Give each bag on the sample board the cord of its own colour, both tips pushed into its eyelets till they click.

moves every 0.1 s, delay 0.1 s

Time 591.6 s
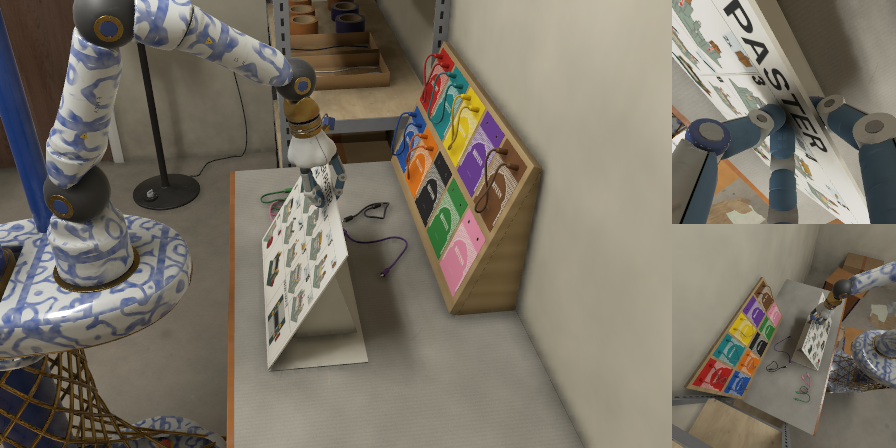C534 R492675532517599502561491421007t500493648i516509648m492503648e414577504

Rt500513491i479488487m518491486
Rm517491488
Rt500512493i480488488
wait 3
R496498500
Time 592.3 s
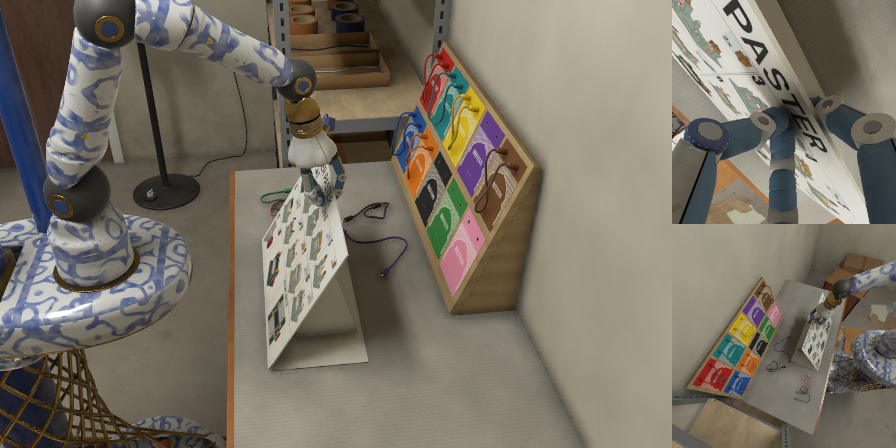C534 R493675532517599502561491421004t500494645i515508647m493503646e415577504

R491495500
R485492499501501499500
R481491498
R478490497
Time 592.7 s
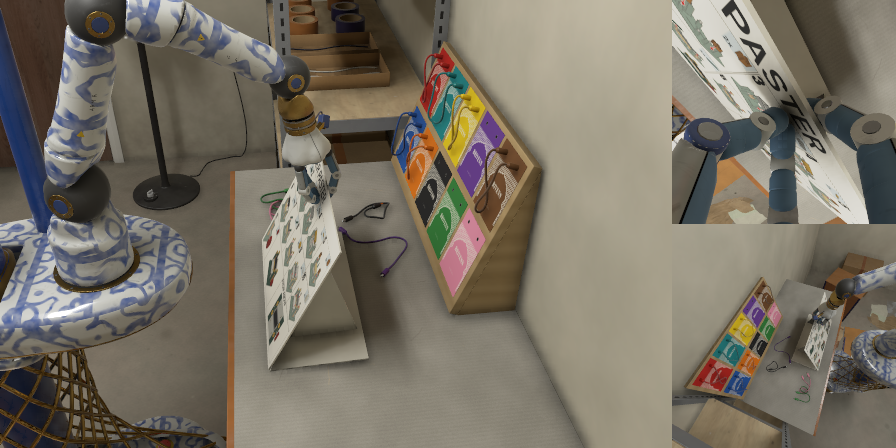C534 R489673532517598502560491420003t500495645i514508647m493503646e410575505

R476490497t500513493i480489488m518491488
R475491497
R474492496t500515491i479488486m520490486
R474493496t500516490i477487484m522488484
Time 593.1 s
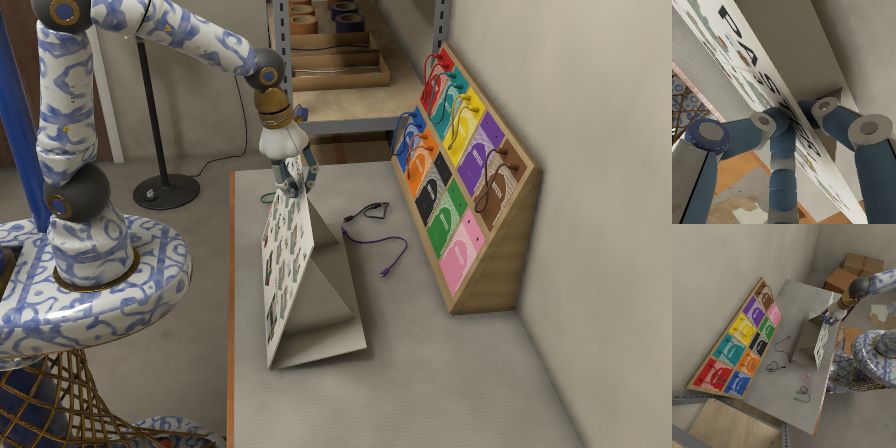C534 R478669530518598503560491420002t500495646i512507647m493503646e397572508

R475494497t500517489i477487483m523488482
R478494497i477487484m523488483
R483492498
R489490499
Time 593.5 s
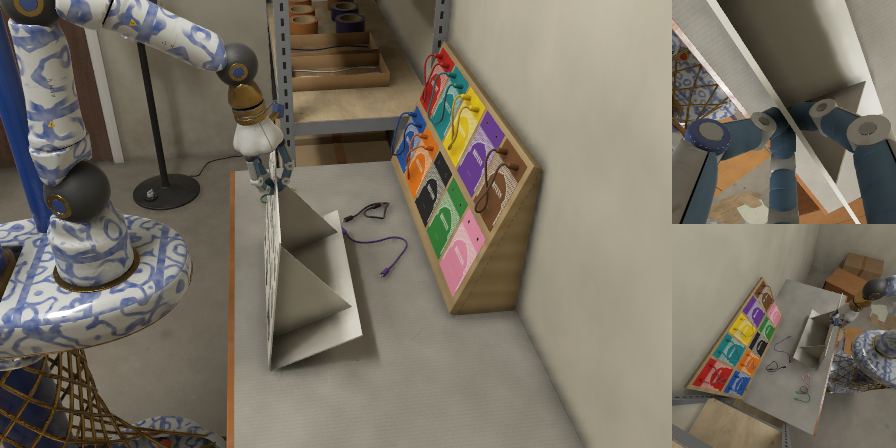C534 R467667529518598503560491420000t500495645i510506645m494503646e384571512

R493488499i479488485
R497485499
R499484498
R501490490
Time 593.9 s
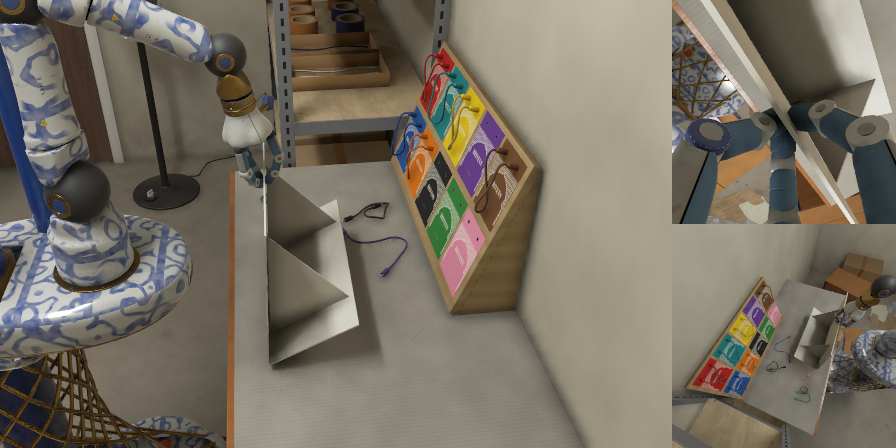C534 R464661528517598503560491420000t500495645i510506645m494503646e378572514

R502497480
R502499472
R501499467
R501499465
